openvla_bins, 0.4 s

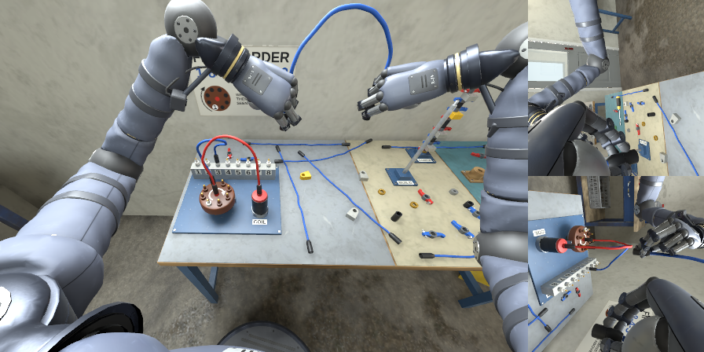R 241 -151 457, -14 -7 99, -97 20 -12, 10, tips 16 32 124, 24 56 125, 6 56 126, -10 42 56, -22 42 51. L 43 -118 427, 43 16 89, -71 -55 44, 10, tips 15 -30 124, 25 -55 125, 7 -55 125, -10 -42 56, -22 -42 51. Base. Camera 638, 0 -67 -74

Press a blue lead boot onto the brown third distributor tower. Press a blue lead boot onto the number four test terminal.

127 128 128 128 128 128 0 128 128 128 128 128 128 128 128 128 128 128 128 128 128 128 127 127 128 128 128 128 0 128 128 128 128 128 128 128 128 128 128 128 128 128 128 128 128 128 169
